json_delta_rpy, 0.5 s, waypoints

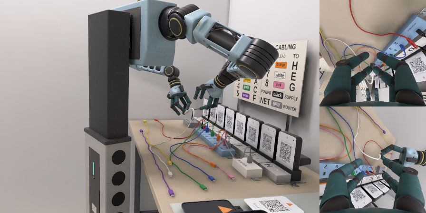R 326 -79 211, -1 71 -70, 0 70 71, 43, tips 19 -30 131, 19 29 131, -19 30 131, -19 -30 131. L 338 62 142, -2 -50 -87, 100 -6 1, 15, tips 18 16 131, 19 -15 131, -19 -8 129, -19 8 128. Base. Camera -546 -959 407, 58 80 -18, 81 -58 3

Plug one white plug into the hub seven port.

{"right": {"position": {"x": 3.7, "y": 29.4, "z": -12.4}, "rotation": {"roll": -0.4, "pitch": -0.5, "yaw": -0.5}, "grip": 0.39, "thumb": {"thumb_x": 0.0, "thumb_y": 0.1, "thumb_z": 0.0}, "index": {"index_x": 0.0, "index_y": 0.3, "index_z": 0.0}, "middle": {"middle_x": 0.0, "middle_y": 0.3, "middle_z": 0.0}, "ring": {"ring_x": 0.0, "ring_y": -0.1, "ring_z": 0.0}}, "left": {"position": {"x": -2.8, "y": -33.9, "z": 5.2}, "rotation": {"roll": -4.9, "pitch": 1.1, "yaw": 2.9}, "grip": 0.14, "thumb": {"thumb_x": 0.0, "thumb_y": 0.6, "thumb_z": 0.2}, "index": {"index_x": 0.0, "index_y": 0.3, "index_z": -0.2}, "middle": {"middle_x": 0.0, "middle_y": 15.1, "middle_z": -8.0}, "ring": {"ring_x": 0.0, "ring_y": -15.1, "ring_z": -8.0}}}
